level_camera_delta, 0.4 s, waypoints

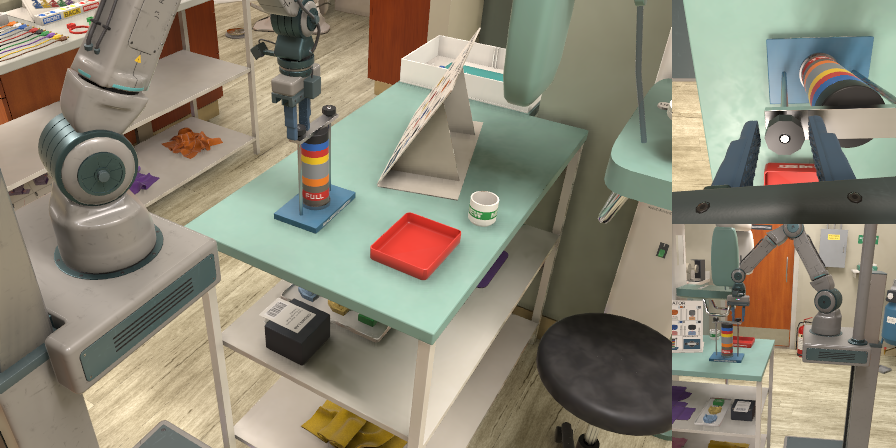R -72 597 1193, 1 100 0, 46 0 89, 38. Base. Camera 820, 0 57 82, 100 0 0

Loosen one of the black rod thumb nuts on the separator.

R500500500500608500500 B500500500
